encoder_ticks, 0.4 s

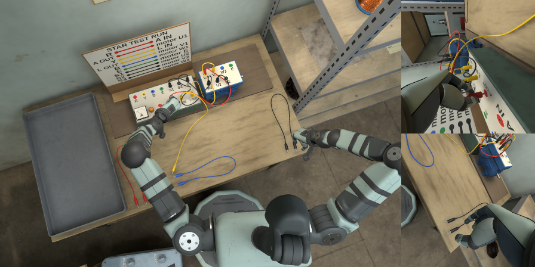R joints 142 36 6 129 18 1 -54, 382 -257 971, -29 -16 -94, 80 49 -33, 17, tips 12 19 104, 13 60 105, 6 36 62, -8 34 55. L joints 110 31 3 88 -38 14 -112, 623 275 945, 68 19 -71, -37 92 -10, 1, tips 11 -29 104, 13 -47 106, 5 -38 52, -8 -36 47. Torso joints 814. Base. Camera 142 170 2268, 24 -1 -97, -6 -100 0
3668,2456,2121,3511,2249,2056,1432,17,12,19,104,13,60,105,6,36,62,-8,34,55,3299,2397,2077,3045,1620,2204,775,1,11,-29,104,13,-47,106,5,-38,52,-8,-36,47,814,0,0,2048

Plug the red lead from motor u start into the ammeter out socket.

3668,2455,2122,3510,2250,2056,1433,16,12,19,104,13,60,105,6,36,62,-8,34,55,3298,2402,2072,3050,1615,2205,769,0,15,-49,96,18,-25,96,5,-38,52,-8,-35,47,814,0,0,2048
